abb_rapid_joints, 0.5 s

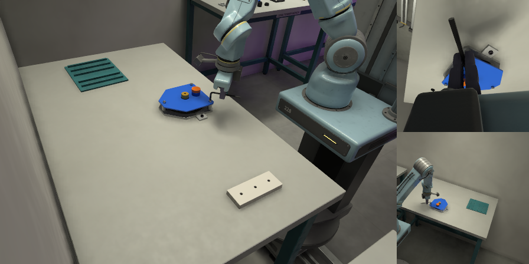R joints 52 33 44 130 -56 39 -115, 425 -115 70, 1 -3 -100, 72 69 -1, 3. Torso joints 530. Base. Camera 924 502 543, -44 -65 -62, -85 52 6
MoveAbsJ [51.6,32.7,44.1,129.8,-56.4,39.0,-115.3], vmax, fine, tool0;
g_MoveTo 3.5;
Set_torso [530.1];
Set_base [0.0,0.0,0.0];

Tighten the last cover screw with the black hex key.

MoveAbsJ [42.4,32.2,35.8,125.7,-48.4,39.2,-83.9], vmax, fine, tool0;
g_MoveTo 0.0;
